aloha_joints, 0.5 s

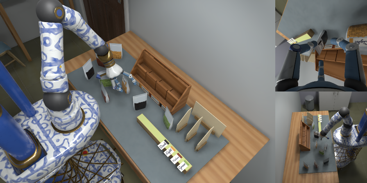R joints -46 25 -28 133 -33 35 24, 390 -9 168, 8 -49 -87, 92 37 -13, 70, tips 0 -21 146, 33 19 147, -61 36 147. Torso joints 566. Base. Camera -37 -609 1078, 41 46 -79, 74 -67 0
[-0.795, 0.434, -0.494, 2.319, -0.568, 0.609, 0.413, 0.49, 0.000, -0.021, 0.146, 0.033, 0.019, 0.147, -0.061, 0.036, 0.147, 0.566, 0.000, 0.000, 0.000]

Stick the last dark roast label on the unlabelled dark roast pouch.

[-0.787, 0.695, -0.816, 2.442, -1.053, 0.288, 0.380, 0.49, 0.000, -0.021, 0.146, 0.032, 0.019, 0.146, -0.060, 0.035, 0.147, 0.566, 0.000, 0.000, 0.000]
